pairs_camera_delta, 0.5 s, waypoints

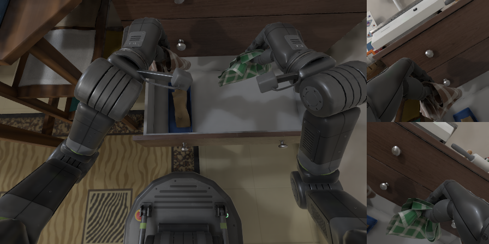R 177 -181 421, -19 -15 97, -6 -98 -17, 0, tips 15 35 126, 22 49 125, 3 49 127, -12 47 121, -27 48 109. L -48 -181 404, 21 -18 96, -2 98 18, 0, tips 16 -37 126, 23 -51 126, 4 -51 127, -13 -47 122, -28 -49 109. Base. Head 0 49. Camera 1050, -2 -28 -96

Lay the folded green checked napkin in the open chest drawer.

R: position x=+134 y=+84 z=+127 rotation rx=-20.0 ry=+0.8 rz=+0.1 thumb thumb_x=+2 thumb_y=+20 thumb_z=-7 index index_x=-1 index_y=-10 index_z=-4 middle middle_x=+1 middle_y=-7 middle_z=-4 ring ring_x=+0 ring_y=+0 ring_z=+0 little little_x=+0 little_y=+0 little_z=+0 | L: position x=+80 y=+66 z=+99 rotation rx=-18.4 ry=+0.2 rz=+0.3 thumb thumb_x=+0 thumb_y=-19 thumb_z=-7 index index_x=-2 index_y=+11 index_z=-4 middle middle_x=+0 middle_y=+7 middle_z=-3 ring ring_x=+0 ring_y=+0 ring_z=+0 little little_x=+0 little_y=+0 little_z=+0 | base forward=+0 left=+0 turn_left=+0.0 | head pan=+0.0 tilt=-0.1
